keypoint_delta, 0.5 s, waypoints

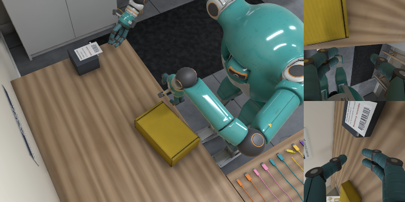R -156 1064 1004, -54 59 -60, 30 80 52, 30, tips 0 -24 146, 12 23 147, -12 24 147. L 91 1047 723, -17 90 39, -50 -42 76, 65, tips 0 42 146, 12 -40 146, -12 -41 147. Base. Camera 1199, 2 84 54, 100 -2 0

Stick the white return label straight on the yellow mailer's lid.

R498505533447492558472501537t500500500i500500500m500500500 L500500499498497504503501497t500500500i500499500m500500500 B500500500
